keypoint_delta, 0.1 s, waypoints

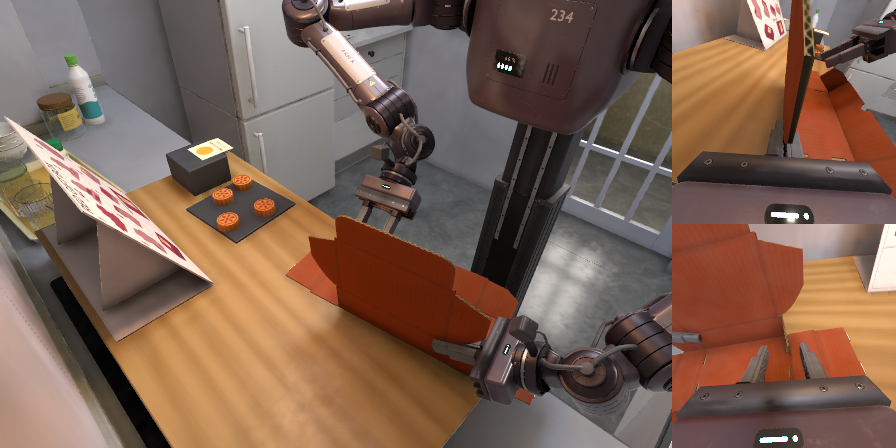R 52 529 586, -44 61 -66, -79 8 60, 44. L 162 570 395, -72 41 55, 56 -11 82, 2. Camera 711, 0 64 77, 100 1 0

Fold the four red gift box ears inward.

R502566505499495496493484490 L507500508490504488495499495
